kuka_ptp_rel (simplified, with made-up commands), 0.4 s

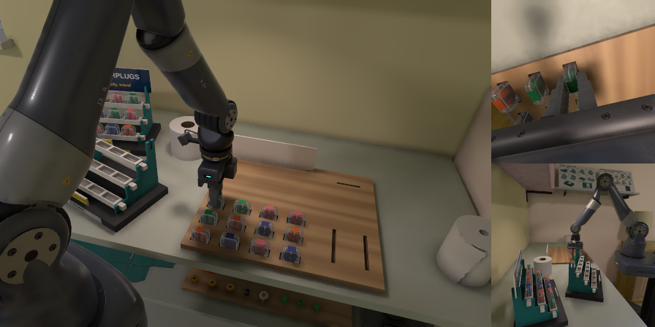R joints 3 45 100 0 35 -110, 466 -19 783, 0 0 -100, 96 29 0, 15. Torso joints 463. Base. Camera -40 -365 1320, 72 39 -58, 50 -86 5

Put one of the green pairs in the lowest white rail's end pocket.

PTP_REL {A1 -1.72, A2 -7.91, A3 0.55, A4 -0.08, A5 7.36, A6 2.06}
GRIP(13.4)
